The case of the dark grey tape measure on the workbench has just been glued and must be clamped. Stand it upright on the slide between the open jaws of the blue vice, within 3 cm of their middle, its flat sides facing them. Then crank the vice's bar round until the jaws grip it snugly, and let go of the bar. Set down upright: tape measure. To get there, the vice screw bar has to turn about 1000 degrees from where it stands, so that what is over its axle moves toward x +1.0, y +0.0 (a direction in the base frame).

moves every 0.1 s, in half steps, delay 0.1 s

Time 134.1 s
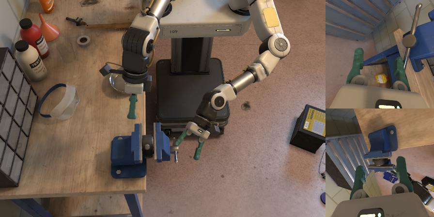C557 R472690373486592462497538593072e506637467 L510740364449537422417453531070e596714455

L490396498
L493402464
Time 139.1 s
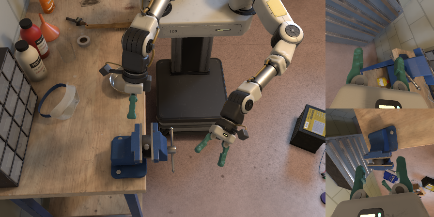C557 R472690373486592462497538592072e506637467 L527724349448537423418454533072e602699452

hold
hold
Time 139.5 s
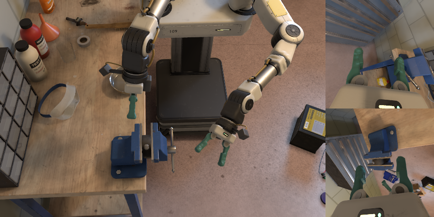C557 R472690373486592462497538593072e506637467 L527724350448537423418454533072e602699452

hold
hold
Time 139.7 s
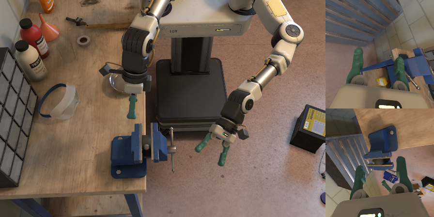C557 R472690373486592462497538593072e506637467 L527724350448537423418454533072e602699452

hold
hold
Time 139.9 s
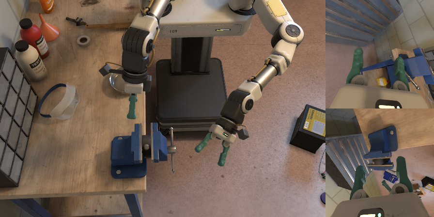C557 R472690373486592462497538593072e506637467 L527724350448537423418454533072e602699452

hold
hold
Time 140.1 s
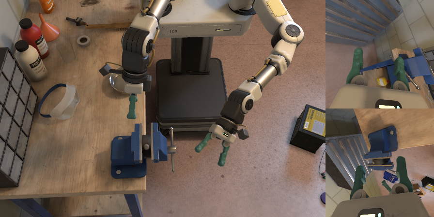C557 R472690373486592462497538593072e506637467 L527724350448537423418454533072e602699452

done
